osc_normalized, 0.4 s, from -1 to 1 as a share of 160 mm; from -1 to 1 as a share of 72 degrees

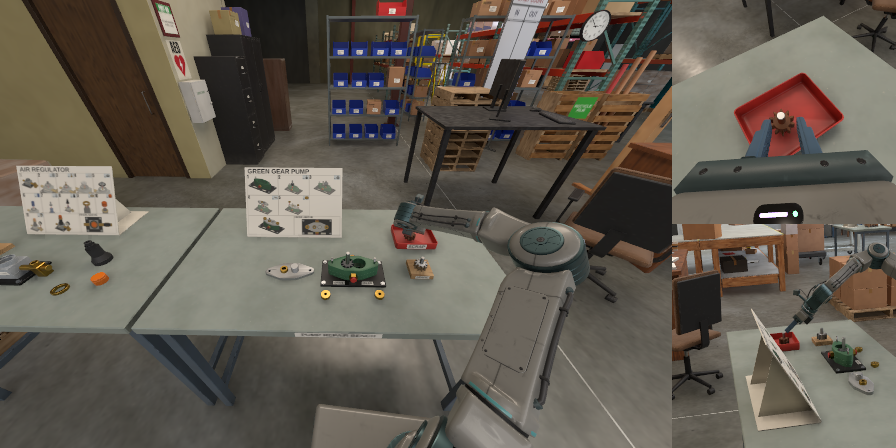R 754 -75 86, 63 -30 -71, -41 -91 2, 34. Camera 10 159 649, 80 8 -60, 10 -99 0

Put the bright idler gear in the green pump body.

[-0.513, 0.008, 0.137, 0.000, 0.001, -0.004, 0.27]
